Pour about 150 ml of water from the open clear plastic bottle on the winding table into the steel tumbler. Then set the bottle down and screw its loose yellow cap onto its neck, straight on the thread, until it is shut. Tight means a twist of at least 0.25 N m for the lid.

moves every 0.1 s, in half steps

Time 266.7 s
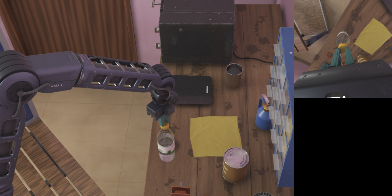C549 R491823500500600500571500570014e400698445

R500536498500536500500
R500536498500532502500
R500536498500524502500
R498536498498518502500
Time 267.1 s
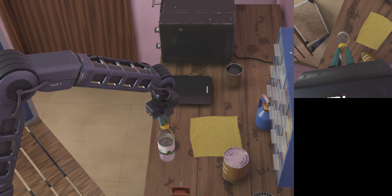C549 R491823500500600501583499555014e399698446

R498536498498514500500
R498538498498514500500
R502500500500498500500
hold
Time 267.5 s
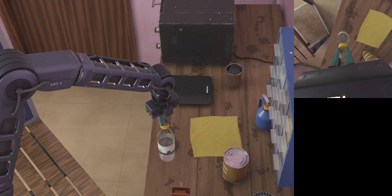C549 R491823500500600500585500553013e399698447

hold
hold
hold
R498492502500500500534
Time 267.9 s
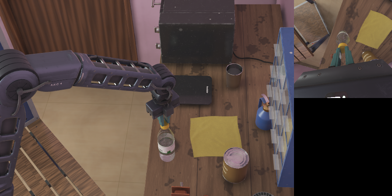C549 R491823500500600500584500554013e399698446

R498480500500500500540
R496462499500500500540
R493448493500500500540
R481438488500500500534
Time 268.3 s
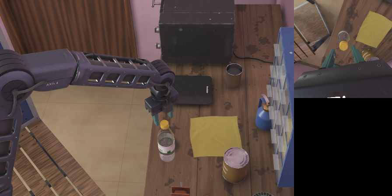C549 R490817499500600500584500554054e397696445

R467432480
R453434471
R446438466
R451450469
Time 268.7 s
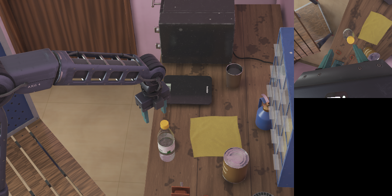C549 R482806494500600500584499554062e387692438

R460462476
R477480486
R488490492
hold
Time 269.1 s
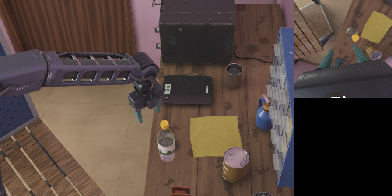C549 R478802492500600500584500554062e381689434

hold
hold
hold
hold
